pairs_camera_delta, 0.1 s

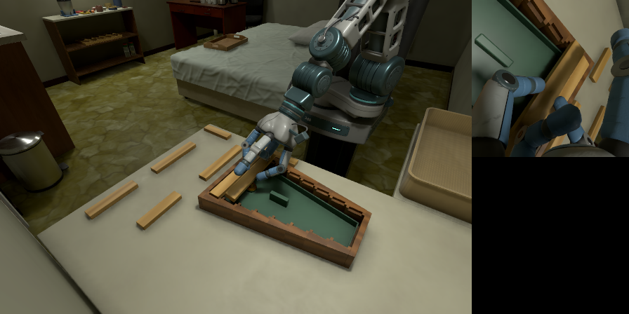R 46 33 647, -52 83 21, -77 -56 32, 23, tips 0 -24 157, 107 0 151, 0 19 159, 23 0 98. Base. Camera 507, -1 -78 -63

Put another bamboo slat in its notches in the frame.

position x=+0 y=+3 z=+3 rotation rx=+0.6 ry=+1.0 rz=+0.3 grip=-15 thumb thumb_x=+0 thumb_y=+6 thumb_z=-3 index index_x=-1 index_y=+0 index_z=+0 middle middle_x=+0 middle_y=-10 middle_z=-5 ring ring_x=+0 ring_y=+0 ring_z=+0 | base forward=+0 left=+0 turn_left=+0.0
